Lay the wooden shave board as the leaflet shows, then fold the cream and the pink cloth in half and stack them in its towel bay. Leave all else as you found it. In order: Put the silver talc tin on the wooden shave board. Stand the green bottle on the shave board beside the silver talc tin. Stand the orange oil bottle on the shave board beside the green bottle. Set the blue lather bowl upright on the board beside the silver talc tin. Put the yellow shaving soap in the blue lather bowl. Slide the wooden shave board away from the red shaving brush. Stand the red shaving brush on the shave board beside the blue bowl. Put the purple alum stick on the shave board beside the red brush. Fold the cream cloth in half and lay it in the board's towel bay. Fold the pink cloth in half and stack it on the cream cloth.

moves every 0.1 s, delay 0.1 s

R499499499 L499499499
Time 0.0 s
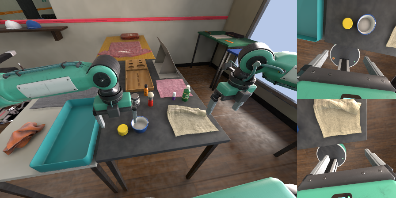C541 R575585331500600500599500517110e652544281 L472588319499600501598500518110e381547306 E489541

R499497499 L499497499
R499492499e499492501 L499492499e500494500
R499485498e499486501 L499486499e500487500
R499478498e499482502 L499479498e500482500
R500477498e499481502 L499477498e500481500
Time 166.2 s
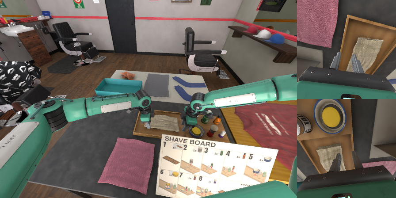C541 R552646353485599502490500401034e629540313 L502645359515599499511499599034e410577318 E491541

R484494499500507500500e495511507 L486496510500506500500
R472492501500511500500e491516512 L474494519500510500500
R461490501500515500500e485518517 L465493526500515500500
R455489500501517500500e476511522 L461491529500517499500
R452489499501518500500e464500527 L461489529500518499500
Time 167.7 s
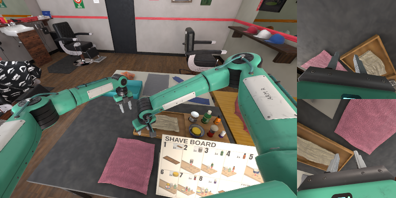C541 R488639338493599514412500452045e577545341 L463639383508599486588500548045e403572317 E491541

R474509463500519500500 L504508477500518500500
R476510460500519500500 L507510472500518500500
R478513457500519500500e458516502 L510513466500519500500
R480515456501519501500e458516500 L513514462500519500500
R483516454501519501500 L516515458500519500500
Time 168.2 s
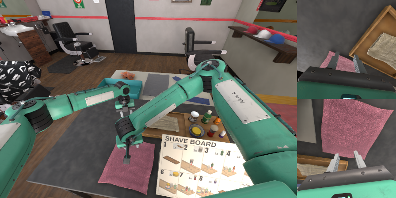C541 R475646316498599515401500486045e554553343 L468646367502599484599500514045e398575314 E491541

R485517453500519500500 L518516455500518500500
R487516456500518500500 L518515455500517500500e499508498
R488515460501516501500 L518514457500516500500e501506499
R492512470500511501500 L514510467500511500500
R496507480500507500500 L509507478499507500500
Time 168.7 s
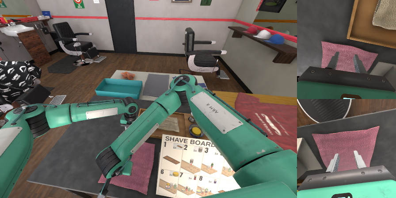C541 R467655293503599515401500517045e534567340 L477655345497599485599500483045e397579313 E491541

R499503490500504500500 L505503490499504500500
hold
L501499499
hold
hold
hold
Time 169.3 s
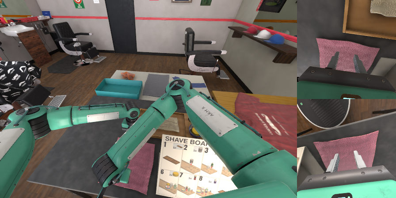C541 R467656291503599515402500520045e532569339 L478656342497599484598500480045e397580313 E491541

hold
R502500500 L502498499
hold
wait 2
R500505497 L501505500
R500511496500501500500 L503510501500501500500
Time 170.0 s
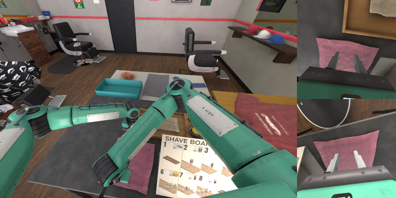C541 R467656291503599515402500520045e532569339 L478656342497599484598500480045e398580313 E491541

R500517495500502500500 L504516502500502500500
R500521494500502500500e495512497 L504520502501502500500
R500521495 L503519501
R500517497 L502516500
R501514498 L501514499
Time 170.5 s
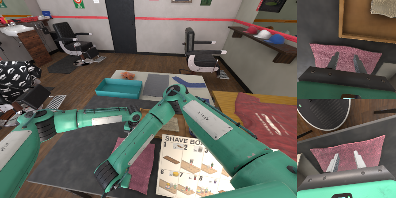C541 R467666289504599515403500523045e530576337 L479665344496599485597500477045e401586313 E491541

R501512499 L501511499
L501506499
R501501499
hold
hold
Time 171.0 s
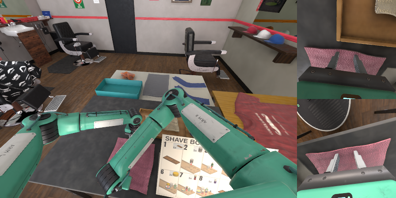C541 R467670288504599515403500523045e530578337 L480669343496599485597500477045e401588313 E491541

hold
R501500499 L501500499
R501501499 L500501499
R500502500 L500502499
R500502500 L501502499
R501502500
R501502500501501501493 L500501499500500500493
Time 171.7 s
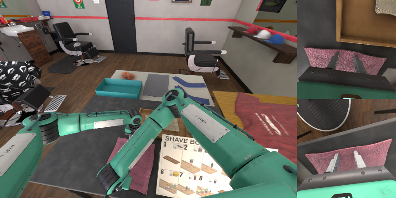C541 R467671289504599515403500522045e530579337 L480670344496599485597500478045e402588313 E491541

R501502500 L500502499
R501502500500500500493 L501502498500500500493
hold
R501501500500500500493 L500502499499500500493
hold
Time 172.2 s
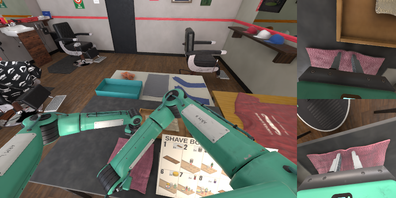C541 R467672289503599515403500523026e530579337 L480670344497599485597500478025e402588313 E491541

R501502500500500500493 L501502499500500500493
hold
R501502500500500499493 L501501498500500500493
hold
R501501499500500500495 L500502499500501500495
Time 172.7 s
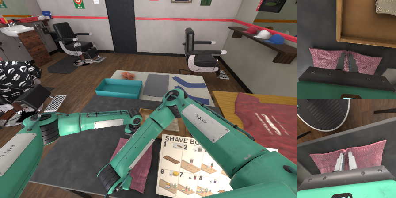C541 R467672289504599515403500523013e530579337 L480670344497599485597500478012e402588313 E491541

hold
R501502500500500500497 L500502499500500500497
hold
L500501499
hold
R500502500500500500497
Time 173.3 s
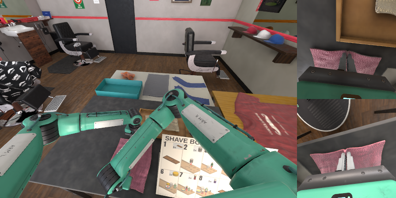C541 R467672289503599515403500523005e530579337 L479670344497599485597500477004e401588313 E491541

hold
hold
R501495500 L500495499
R501487500501500500500 L500487499
R500475499 L500476499
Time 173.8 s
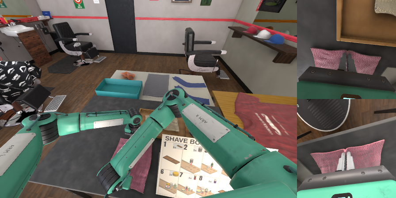C541 R467669289503599515403500523004e530578337 L479668343497599485597500477004e401587313 E491541

R500464498 L501466499
R501457498e503473505 L501459499
R502453500500498499500e504468505 L500456500499499500500
R505454504500493499500e511468506 L494456506499494500500
R510458510500488500500e520467507 L487459515500488501500
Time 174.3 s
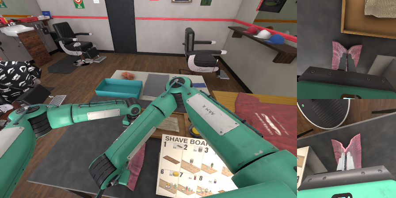C541 R468646290503599516402500518004e533563340 L478646345497599484598500481004e397577314 E491541

R512466521500485500500 L482466525500484501500
R512473530500483499500 L480473533500483500500
R513479537499483499500 L478480538500482500500e496487500
R514484540499482500500 L479485539500482500500
R515487542500482500500 L482487539501482500500
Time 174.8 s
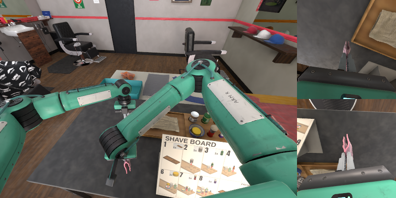C541 R475632308498599515401500487004e553549343 L467632363503599483599500513004e393568313 E491541

R516489542500483500500 L484489537501483501500
R518492542500483500500 L486492535501483501500
R520494542500483500500e539493496 L490494533501484501500
R521495541499484500500 L494495531501484501500
R523496540499485499500 L495495530502485501500
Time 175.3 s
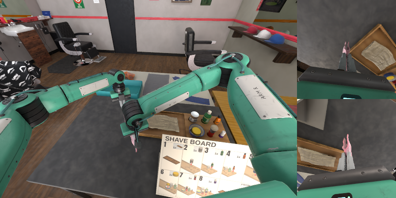C541 R484628332492599514410499457004e576544341 L461628382507599485590500544004e400567316 E491541

R525498539500485499500 L498497528502485500500
R527498538500485500500 L501497526501485500500
R530499536499485499500 L505498523501485501500e527497509
R532500534499486499500 L509499520501486501500
R534501533499486499500 L511500517501486501500
